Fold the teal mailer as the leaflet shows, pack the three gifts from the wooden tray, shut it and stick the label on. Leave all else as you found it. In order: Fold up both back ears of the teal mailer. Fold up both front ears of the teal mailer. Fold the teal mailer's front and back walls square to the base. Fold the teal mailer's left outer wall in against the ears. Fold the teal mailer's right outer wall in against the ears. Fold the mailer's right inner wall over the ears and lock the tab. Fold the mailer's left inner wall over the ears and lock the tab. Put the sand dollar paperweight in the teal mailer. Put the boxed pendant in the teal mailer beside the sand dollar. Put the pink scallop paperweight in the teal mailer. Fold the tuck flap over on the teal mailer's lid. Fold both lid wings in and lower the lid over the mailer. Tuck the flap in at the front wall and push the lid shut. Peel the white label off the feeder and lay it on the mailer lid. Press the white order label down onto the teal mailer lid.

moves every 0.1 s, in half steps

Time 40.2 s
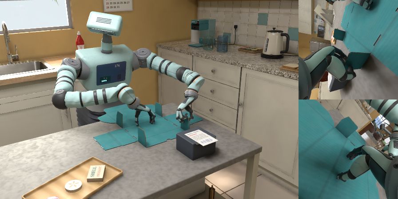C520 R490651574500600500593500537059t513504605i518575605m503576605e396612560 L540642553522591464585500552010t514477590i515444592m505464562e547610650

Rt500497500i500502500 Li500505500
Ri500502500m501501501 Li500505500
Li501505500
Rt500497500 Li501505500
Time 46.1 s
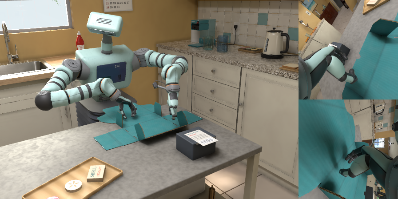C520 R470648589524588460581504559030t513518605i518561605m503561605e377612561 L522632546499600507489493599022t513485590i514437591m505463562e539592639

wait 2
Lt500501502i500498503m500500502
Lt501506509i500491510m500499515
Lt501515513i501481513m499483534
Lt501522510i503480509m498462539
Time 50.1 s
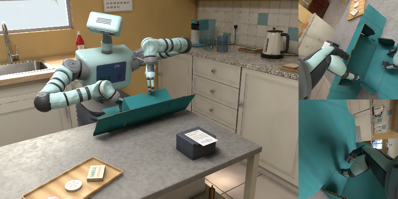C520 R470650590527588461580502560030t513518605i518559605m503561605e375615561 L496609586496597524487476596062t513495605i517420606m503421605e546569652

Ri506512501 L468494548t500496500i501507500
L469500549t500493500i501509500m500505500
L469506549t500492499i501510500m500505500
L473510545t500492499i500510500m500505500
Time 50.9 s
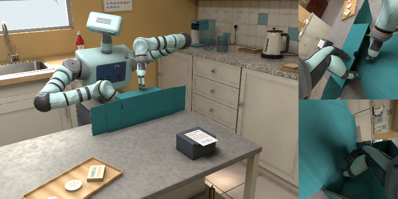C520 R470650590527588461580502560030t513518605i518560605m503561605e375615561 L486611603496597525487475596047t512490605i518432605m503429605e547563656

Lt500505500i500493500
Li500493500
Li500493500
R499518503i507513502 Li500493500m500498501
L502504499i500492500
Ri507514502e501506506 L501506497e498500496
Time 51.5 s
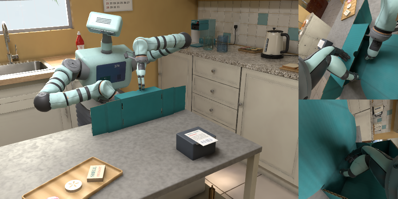C520 R470650590527588461580502560030t513518605i518559606m503561605e375615562 L486611603496597525487475596052t512493605i517430605m503428605e547563656

Ri507514501e499504512 L501506497503500501500i501492500e499498498
Ri507515501e498500514 Le499498498
R499522503e499498516 Li501492499m501498500e497496499
Ri507515500e497496517 L503508496e497494499
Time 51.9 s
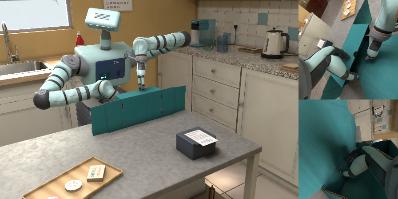C520 R470650590527588460580502560030t513518605i518559606m503561605e374613564 L485610603496597525487474596053t512493605i518429605m503428605e546561657

Re497494520 Le498494501
Ri507516500e498490523 Le496492502
Re497488526 L502508499i501492500e496492502
Re497486526 Le495492503
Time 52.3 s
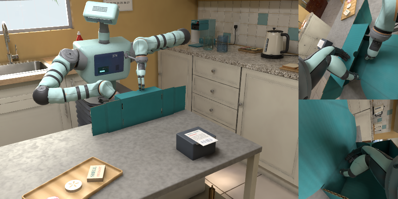C520 R470650590527588460580502560031t513518605i518560605m503561605e372609568 L486610603496597525487474596053t512493605i518428605m504428605e545558658

Ri506516501e499484525 Le495490503
Re499484525 Le494492501
Re501484524 Le494492501
Re501484524 Le495492503
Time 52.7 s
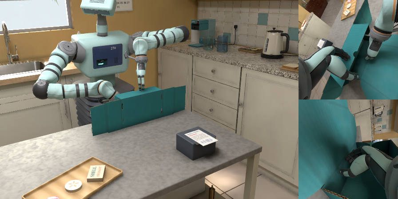C520 R470650590527588460580502560031t513518605i518560605m503561605e371604573 L486610603496597525487474596053t512494605i518428605m504428605e544554659

Re503484523 Le492492502
Re505484522 Le492492502
Re505484522 L502508499i500493500e492494502
Ri506517501e506482521 Lm499499501e492494502
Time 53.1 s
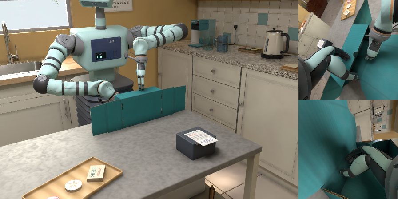C520 R470650590527588460580502560031t513518605i518560605m503561605e371598578 L485610603496597525487474596054t512494605i518428605m504427605e543551660

Re506482521 L504506498e493492504
R499518503e508484521 Le493492504
Re507486519 Li501494499e492494502
Ri505517502e507490514 Le494498501
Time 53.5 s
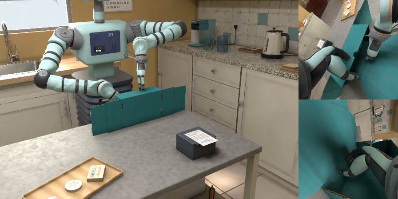C520 R470650590527588461580502560031t513518605i518561605m503561605e371593581 L485610603496597525487474596054t512494605i518426605m503427606e541548661

R500518504e507494510 Li501495499e496500500
Ri505517501e506498508 L504506500m500499500
R499518503 L504504500m500499500
Li500497500
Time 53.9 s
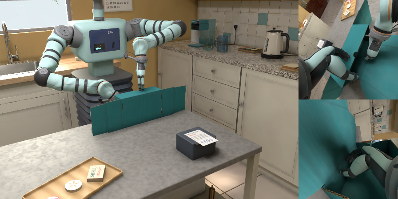C520 R470650590527588461580502560031t513518605i517560606m503561605e371591582 L485610603496597525487474596054t512494605i518426605m503428605e541547662

Lm500499500
L504504500
Ri506518500 Li500498500
L504504500502500499500
hold
L506508499i500498501
R500514504t500497500i507520500m500502500 L509512495
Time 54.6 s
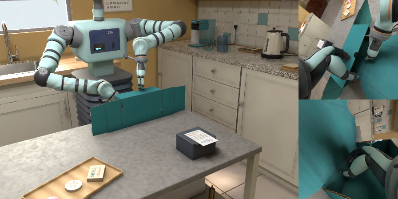C520 R469650590527588461580502560031t513518605i517562605m503562605e371591582 L485611602496597525488475596052t512494605i519429605m503429605e541547661

R496500509501500506500i507521500m500503500 L511516495m500498500
R487482513505500509500m500502500 L511520495i499494500
R474458515508502512500t500495500i505515498m500505500 Lm500496500
R462436517511502512500t500494500i497498500m500506500 Li498488500
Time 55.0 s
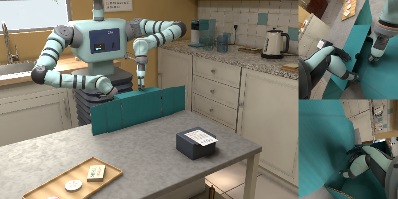C520 R464644593522591465580504559049t513513605i524583605m503566605e369587581 L485611601496597524488475596048t512494605i519435605m503431604e540548661

R447424511518504513500t500492500i494492500m500507500 Li498487500m500494501
R435416504522506513500i495490501 Li498485500m500493502
R429414489522506513500i497493500 Li497484500
R428416474524506512500 Li497483499m500492502
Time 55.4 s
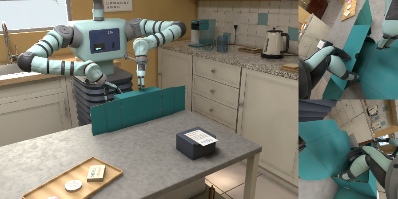C520 R449626592512597478582502557053t513507605i518573606m503571605e358571576 L485611601496597524488476596049t512494605i518434606m503430605e540548661

R426418461526504511500m500501500 Li497482499
R425424450527502509500 Li497482498
R433436438527502504500 Li497482498m500493502
R443446423527502500500 Li497481497m500493501
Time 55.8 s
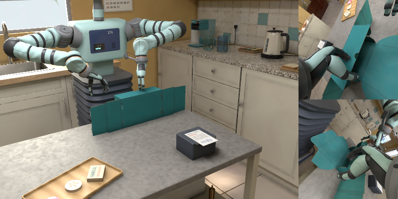C520 R433611581508600497584495555053t513507605i518572605m503572605e344554579 L486611601496597524488476596051t512494605i517431605m503428605e541548661

R459462411524500495500 Lm500493501
R478476399521498489500 Li498482497
R500488390516498487500
R519500387510500488500 Lm500494502
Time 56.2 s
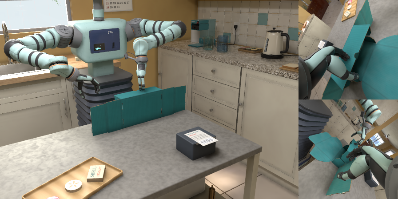C520 R429607560516598511582480554053t513507605i518572605m503572605e344556579 L486611601496597523488476596053t512494605i516428604m503427605e541548662

R530510391507502492500e574550474 Li499484498
R533520402504502494500e582564481 Li500484499
R526538427e577562488
R518554451e563554497
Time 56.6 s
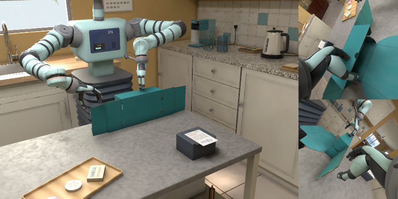C520 R435613542521597514581475553053t513507605i518572605m503572605e361569575 L486611601496597523488477596054t512494605i516428605m504428605e541548662

R508558476e540552504 Li501484498
R501556493e520550512
R499536498e509532509 Li501485498
hold
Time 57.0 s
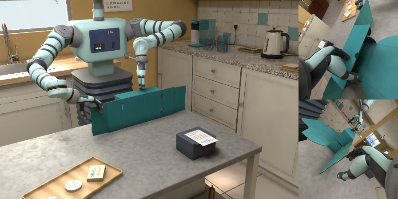C520 R435623540520597513581476553053t513507605i518572605m503572605e367578577 L486611601496597523488477596054t512494605i517427605m504427605e541548662

R502502499 Li502485498
hold
Lm499495501
Li502485498
R503500496
R506500495
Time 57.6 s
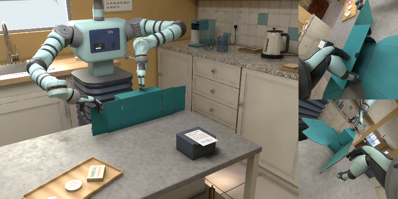C520 R435623540520597513581476553053t513507605i518572605m503572605e367578577 L486611601496597523488477596053t512494605i517428605m504428605e541548662

hold
Li503485498
hold
Lm498494501
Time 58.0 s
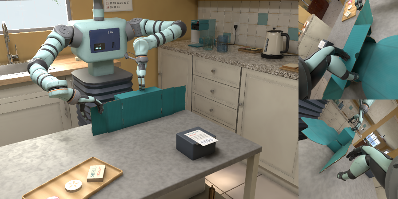C520 R435623539520597513581476553053t513507605i518572605m503572605e368578577 L486611601496597523488477596053t512494605i518428605m504428605e541548662

R498500501
R490502512 L504522500
R482504522 L504524500
R475504531501500502500 L504526500
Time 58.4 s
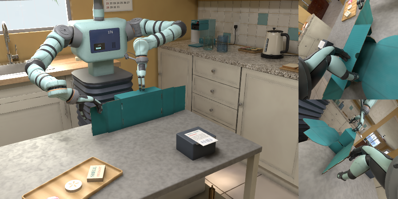C520 R433624542520597513582476553053t513507605i518572605m503572605e363579578 L486611601496597523488477596052t512494605i518429605m504429605e540548662

R475502539499498503500 L504526500m498492502
R477498548497498504500 L506526499i502482499
R481498550494500505500
R487498554491500505500i501500500 Li501481498m498490502
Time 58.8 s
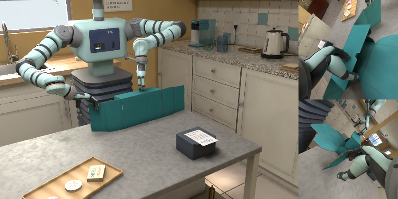C520 R427624552517598509582481554053t513507605i517571605m503572605e350579582 L486611601496597523488477596051t512494605i518430606m503430605e540548662

R493496557489500505500
R499494561485500505500 Li501481497m498490501
R506494560484500504500i501502500 Lm499490501
R512494559484500504500i500501500 Li502481497m499490501
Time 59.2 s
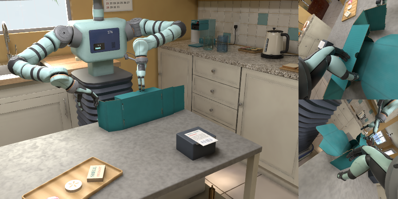C520 R426623565514599497583490554052t513507605i518572605m503571605e340577587 L486611601496597523488477597053t512494605i518427605m503428605e540548662

R516496559481500503500
R524498555480500501500m501502500
R529498553481500498500 Li502484498
R531500547482500496500
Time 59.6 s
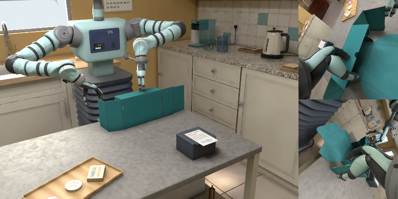C520 R430622578513598482584499555053t513507605i518572605m504572605e337576589 L486611601497597522487477597055t512494605i518426605m503426605e540548662

R532502542483500493500 Lm500493502
R532504536484500490500 Li502486498m500494502
R529508530486500489500
R525510523486500489500m500499500 Li501487498
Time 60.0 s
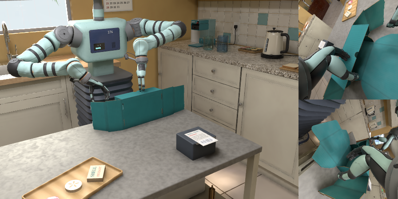C520 R436623586519593470584500554053t513507605i518572605m504573605e338581590 L486611601497597522487478597055t512494605i518426606m503426605e541548662

R520512517486498489500 Lm499495502
R520514512486498489500
R519518511484500490500 Li501487498m500495501
R519520511484500490500 Li501487498
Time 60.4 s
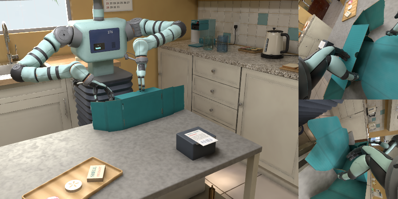C520 R440626590527587459584500555053t513507605i518572605m504572605e338589595 L486611601497597522487477597054t512494605i518427606m503427605e540548662

R522518512484500490500 Li501488498
R525520510483500488500
R528522506482500487500 Lm500495502
R530522503480500488500
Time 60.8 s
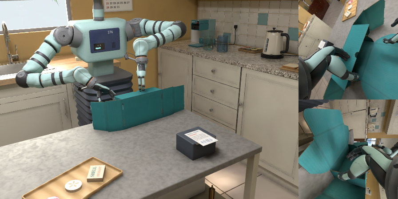C520 R445631592534578448584500555053t513507605i518572605m504572605e340599602 L486611601497597522487477597054t512494605i518427605m503427605e540548661

R533520499481500489500 Li500488499
R535520494483500488500
R535520489483500488500 Li500489499
R533518481484500490500 Lm500495502
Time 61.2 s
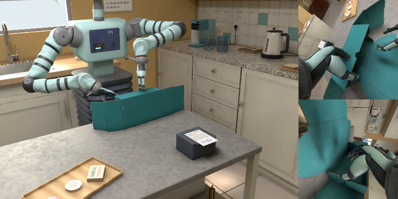C520 R453635590541567438583500555053t513507605i518572605m504572605e344607608 L486611601497597522487477597054t512494605i518427605m503427605e540548661

R529518474487500491500
R527516469490502494500
R521512467493502495500
R517508467494500496500 Li499490500
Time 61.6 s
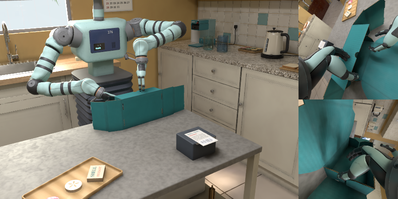C520 R458638584544559433584500555053t513507605i518572605m504572605e348610608 L486611601497597522488477597054t512494605i518427605m503428605e540548661

R513506473
R507504483
R504502494500500500500 Lm500495502
R502500499
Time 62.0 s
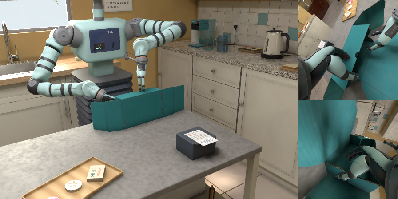C520 R459639581545558432584500555053t513507605i518572605m504572605e350609606 L486611601497597522488477597053t512494605i518428606m503428605e540548662

hold
R499496503503500501500
R484486517510498506500 Li499490499
R469472531518496513500 L507526501
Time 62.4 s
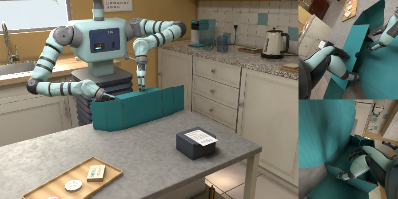C520 R458638583544561434583500555053t513507605i518572605m504572605e348608606 L486611601497597522488477597053t512494605i518428606m503428606e540548662

R460456536528494520500 L509526500
R453442531535494525500 L509526500
R452428515541496528500 L511526499
R455418496545498531500e487386426 Li499490498
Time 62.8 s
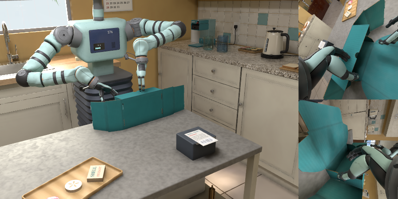C520 R446626590534581452581500558053t513507605i518572605m504572605e342592594 L486611601497597522488477597053t512494605i518428606m503429606e540549662

R460416473545500531500 L511526499
R464420455543500527500
R470432437539498520500 Lm500492502
R474448421539498514500 Li499488500
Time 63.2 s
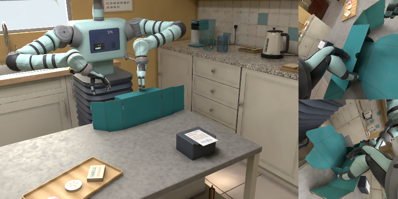C520 R437611582517597480581498558053t513507605i518572605m504572605e341569584 L486611600497597523488477597051t512494605i518429605m503430605e540549661

R476468409537498506500 Lm500491502
R481488400531498500500 Li499487500m500490502
R486510402527498495500
R491530411524498495500
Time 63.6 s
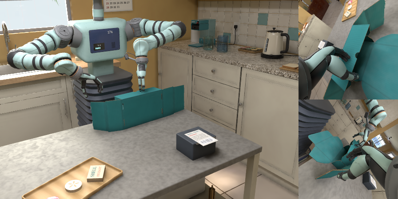C520 R431607563517598505580483558053t513507605i518572605m504572605e346568581 L486611600496597523488477597052t512494605i518429605m503429605e540549662

R498550429518498495500 Lm500490501
R504562451512500496500
R506566472505502497500 Lm500490501
R505560488 Lm500490501
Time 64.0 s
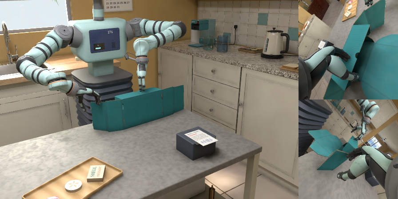C520 R431620552521596516579474556053t513507605i518572605m504572605e355576579 L486611600496597523488477597052t512494605i518429605m503429605e541549662

R504536496498500501500 Li499487498m500489501
hold
hold
hold
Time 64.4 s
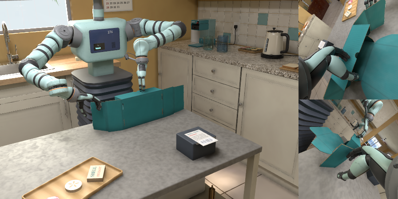C520 R431624551521597516579474556053t513507605i518572605m504572605e356579580 L486611600497597523488477597053t512494605i518428605m503428605e540549662

R512504494 L507520501
R524508490500502500500 L507518501
R532512493 L507514501m501490502
R538512494500502500500 L507512501i498489500
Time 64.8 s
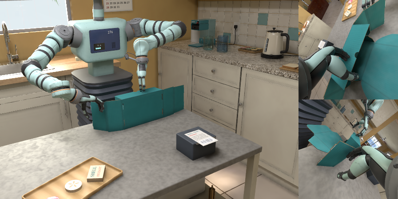C520 R435626550521597516579474556053t513507605i518572605m504572605e360580579 L487611600497597523488477596055t512494605i518426605m503426605e540548661

R538512496 L506512499
R536510500 L506514499i499492500
R532508502 L508516498i499493499m501493501
R529508503 L507516496
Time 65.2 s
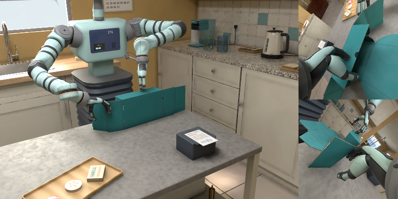C520 R443629550521596516579474555052t513507605i518571605m504572605e367582578 L487611600496597524488476596056t512494605i518425606m504426606e540548661

R517504503 Li499494499m501493501
R507500501 Lm500493501
hold
L505516502i499494499
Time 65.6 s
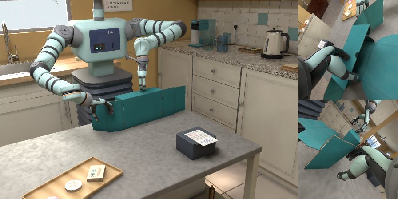C520 R445629550521597515579474555053t513507605i518572605m504572605e369582578 L487611599496597524488476596054t512494605i518426606m504428606e540548661

hold
hold
R501498502 Lm500492501
Li499494500
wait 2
Ri501501500 L507514501i499495500
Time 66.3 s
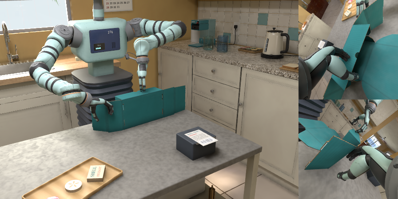C520 R445629550521597515579474555053t513507605i517572605m504572605e369582578 L487611599496597524488476596054t512494605i518427605m504428605e540548661

R502498504 L508514498
R499496512498500501500 L508512498
R496496522496500504500 L509512500
R494494532491500505500
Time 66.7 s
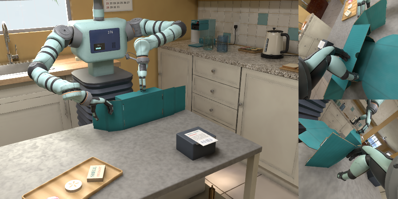C520 R444629552520597514580476555053t513507605i518572605m504572605e366582579 L487611599496597524488475596053t512494605i518428605m504429605e540548661

R493492539487500502500 Lm499491500
R497490547483500502500 Li498494499
R502488548479500502500
R507488546476500501500
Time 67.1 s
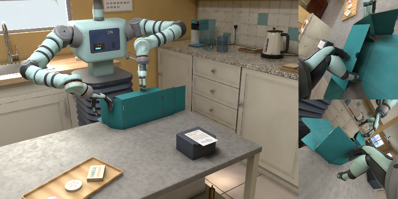C520 R443627561518598500581485557053t513507605i518572605m504572605e356581581 L487611599496597524488475596054t512494605i518428605m503427605e540548661

R512488541475500499500
R514488536477500498500m500501500 Li498495500
R513490529483502497500i499499500
R509494518490500498500m500502500 Lm500493501
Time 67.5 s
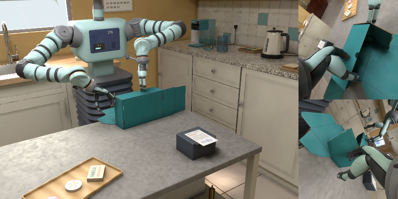C520 R445625568519597483582494558053t513507605i518573605m503571606e351580582 L487611599496597524488475596054t512494605i518427605m503427605e540548661

R505496506
Rm500503499
Rm500504499 Lm500493502
Lm501493502
Rm501505500 L505516502i499495501
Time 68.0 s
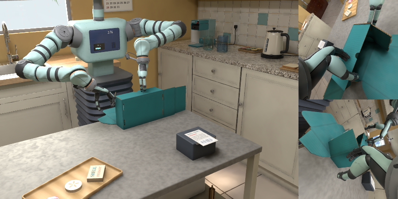C520 R445625568519596482581495558052t513507605i517572605m503570605e351580582 L487611599496597524488475596053t512494605i517428605m503428605e540548661

R504496504 L505520502m501493502
R501496515496502502500m500505500 L507522501
R497496526494502501500m500505499 L508526503i500493500
R496496536490502498500m501506499
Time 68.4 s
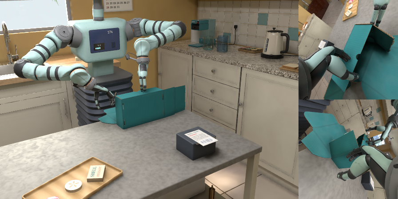C520 R444625572519596478582497557052t513507605i517572605m503570605e349580583 L488611598496597523487477596049t512494605i517433606m503431605e540548661

R497498542486502498500 Li500489499m501489501
R499500547485500497500m502508500 Li501487499m501488501
R500502545484500495500 Li501488499m501489501
R500506540485500492500m500502500 Li501489499m501490501
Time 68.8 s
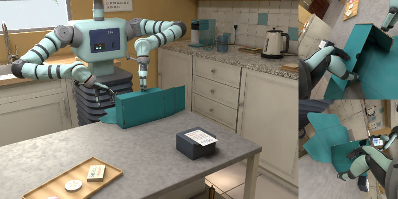C520 R443625581523592467583500556055t513507605i517572605m504576605e344581586 L488611599497597523487477596053t512494605i517429605m504428605e540549661

R499510534485500492500m499497500 Li501489500
R504512529484500490500m499496500 Li501489500m500491502
R506514526486500489500
R511516521486500489500
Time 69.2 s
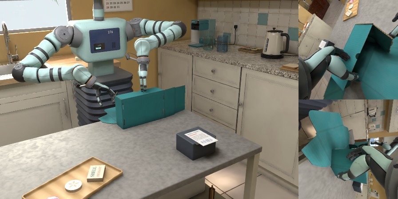C520 R444628588530585457583500556053t513506605i517572605m504572605e341587592 L488611599497597522487477597053t512494605i517429605m504427605e540549661

R515516517483500488500m500499500 Li501489499
R522518512480500488500 Li501488499
R525520505480500488500
R527520500483500488500 Lm500492502
